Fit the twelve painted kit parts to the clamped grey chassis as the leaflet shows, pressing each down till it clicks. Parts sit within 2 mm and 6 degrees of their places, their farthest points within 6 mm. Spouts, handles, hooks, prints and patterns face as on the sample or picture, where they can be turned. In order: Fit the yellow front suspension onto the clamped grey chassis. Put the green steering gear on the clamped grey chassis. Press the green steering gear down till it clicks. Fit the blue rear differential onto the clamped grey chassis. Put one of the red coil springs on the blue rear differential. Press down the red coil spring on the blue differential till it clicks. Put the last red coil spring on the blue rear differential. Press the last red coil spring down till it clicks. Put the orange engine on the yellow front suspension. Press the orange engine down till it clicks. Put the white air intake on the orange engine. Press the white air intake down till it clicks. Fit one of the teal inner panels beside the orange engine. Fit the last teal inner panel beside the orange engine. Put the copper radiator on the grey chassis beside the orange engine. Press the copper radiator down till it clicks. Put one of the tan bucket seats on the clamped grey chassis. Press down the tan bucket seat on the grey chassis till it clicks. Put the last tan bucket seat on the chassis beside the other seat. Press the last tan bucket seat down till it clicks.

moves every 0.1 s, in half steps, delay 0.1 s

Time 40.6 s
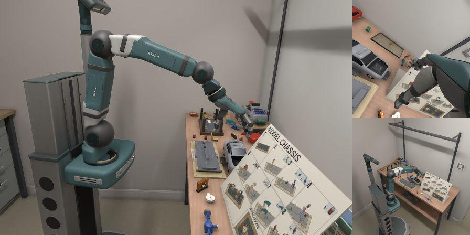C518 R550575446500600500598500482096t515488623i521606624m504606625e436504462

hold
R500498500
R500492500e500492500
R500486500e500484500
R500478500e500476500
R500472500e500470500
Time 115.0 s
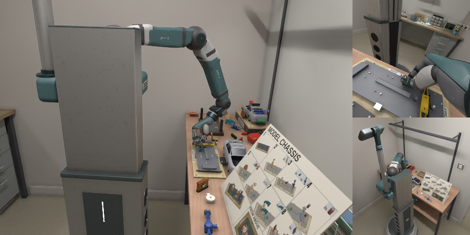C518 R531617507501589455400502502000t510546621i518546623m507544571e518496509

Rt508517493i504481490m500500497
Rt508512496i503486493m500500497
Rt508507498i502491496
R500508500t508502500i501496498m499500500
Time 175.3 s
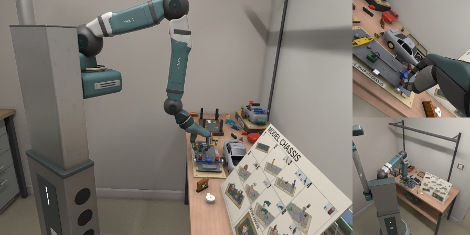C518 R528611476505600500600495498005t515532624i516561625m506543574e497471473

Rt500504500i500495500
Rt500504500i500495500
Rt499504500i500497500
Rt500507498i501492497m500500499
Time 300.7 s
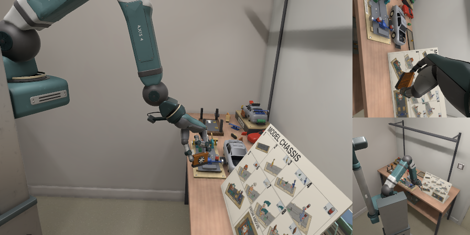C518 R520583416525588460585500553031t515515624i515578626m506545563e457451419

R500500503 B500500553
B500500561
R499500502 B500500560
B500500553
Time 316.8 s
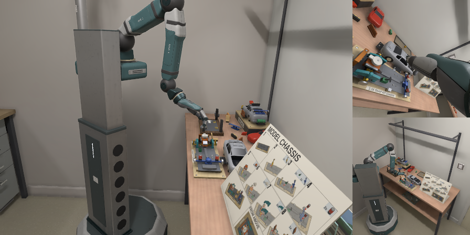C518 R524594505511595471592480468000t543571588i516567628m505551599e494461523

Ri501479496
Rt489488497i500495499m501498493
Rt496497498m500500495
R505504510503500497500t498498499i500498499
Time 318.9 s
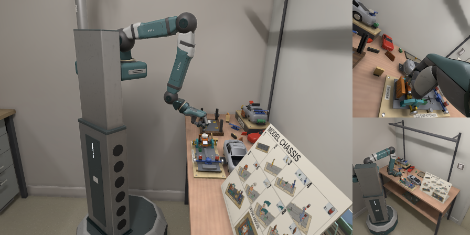C518 R537608534534594496586468460000t521544580i518548625m506543574e510481538

R500526500
R499520502500500500500
R499516502
R496518502
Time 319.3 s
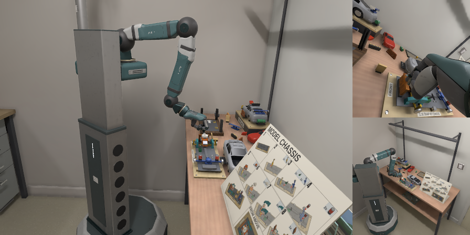C518 R537613534534594496586467460000t521544580i518548625m506543574e511486538

R496524502
R499528502i500498499
R499530502
Ri499499500
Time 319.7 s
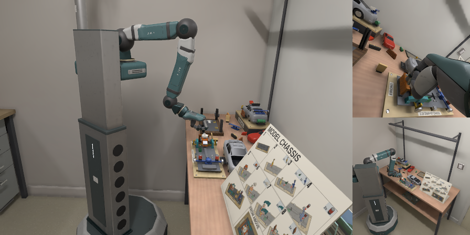C518 R537613534535593496585466460000t521544580i517549625m506543574e511488538

hold
hold
hold
hold
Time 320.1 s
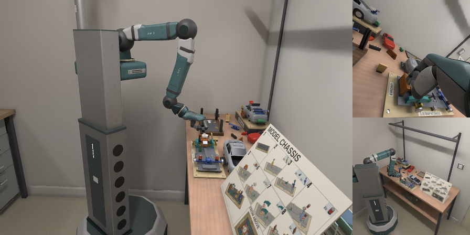C518 R537613534536593496585465461000t521544580i517550625m506543574e511488538

R501516498i500498499
R501504498
R503492497
R501482498
R500482500i499500500
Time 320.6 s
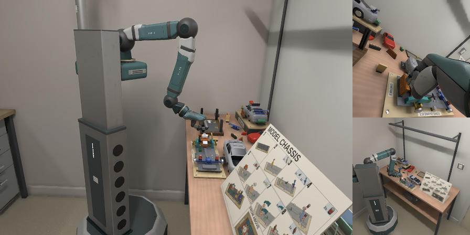C518 R537612534534594496586467460000t521544580i518546624m506543574e510485538

Ri500501501
hold
Ri500502501
R500498500
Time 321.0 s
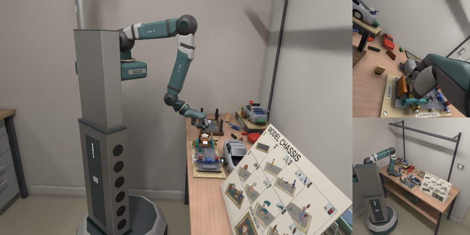C518 R537610534534594496586468460000t521544580i518546624m506543574e510484538

R499486502
R502474510500498500500
R508478539500490500500
R516488567500482500500
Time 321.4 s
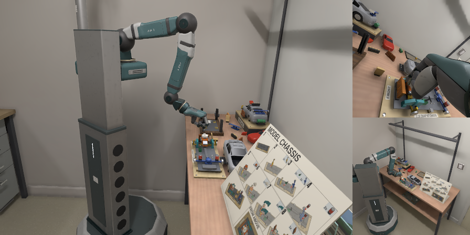C518 R537607534534594497586468461000t521544580i518547624m506543574e510481539

R517496575500480500500
R512500566500482500500
R506500539
R503500515
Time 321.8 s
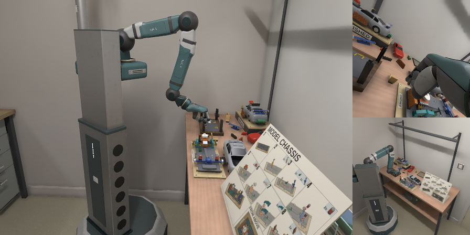C518 R540606549534594501591468473000t521544580i518547624m506543574e512479550

hold
hold
hold
Rt500500508i499509502
Rt498491529i497528504
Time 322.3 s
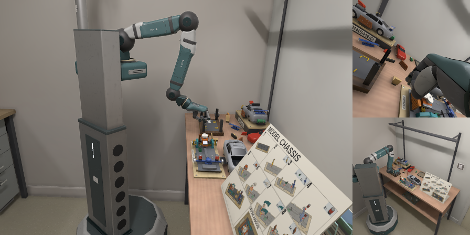C518 R541606550534594502591468474000t521544580i518547624m506543574e512479550

Rt496467543i497547502
Rt495449533i499547498
Rt496455515i500535495
Rt498472500
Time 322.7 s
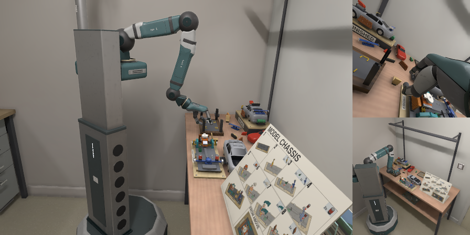C518 R541606550534594502591468474035t517516623i515588628m506543574e512479550

hold
hold
R503498503500500500500t500501500i500499500
R521492513504498501500t500516501i500489501
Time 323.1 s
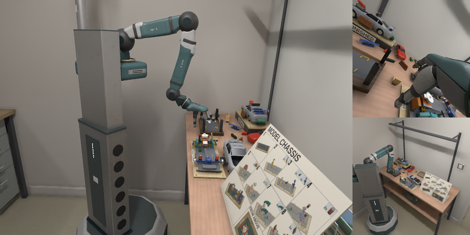C518 R541606550534594502591468474071t515488623i515605624m506543574e512479551

R543484527510498501500i500488501
R567476548516498503500t500513500i500485500
R586470566520498504500t500512500i500486501
R592474577522496506500t500514500i500486500
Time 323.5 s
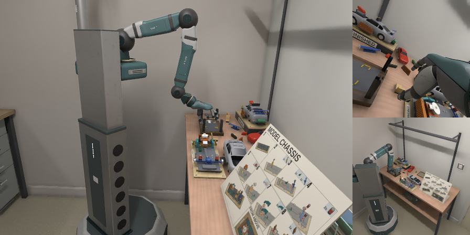C518 R549603556533594509592471473048t515504624i515592625m506543574e511474555

R590480586522496506500t500514500i500487500
R588490594522496508500t500503500i500498500
R584502599522498508500t501514498i501487498m500500498
R575512602520498507500t500502500i500496500m500500501
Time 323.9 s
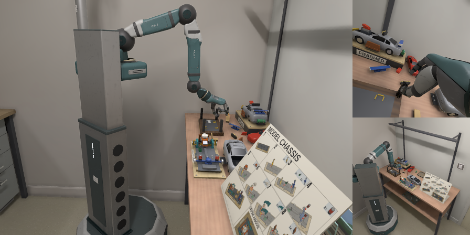C518 R571599577527593526594481471028t515518624i515577625m506543574e511471569

R570518606518498507500t500502500m500500501
R564528606518498507500t501509498i501490498m500500499
R559538606516498509500t500499500i500501500m500501500
R552544605516498509500m500500501
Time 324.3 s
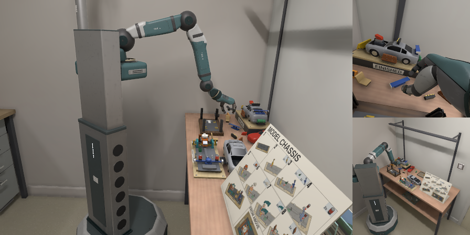C518 R585604600520590539595491470013t516527623i516567624m506543573e513481581

R543544600515498507500m500500501
R530544576510498506500
R519540548
R507526522503500500500
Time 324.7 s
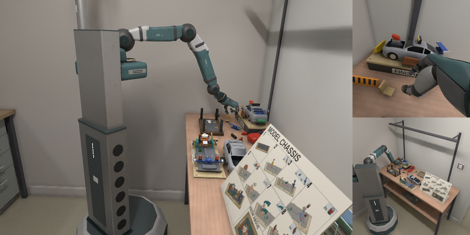C518 R593612618515588546596499471021t515522624i516573625m506544574e513492587

hold
hold
R498500499500500500500
hold
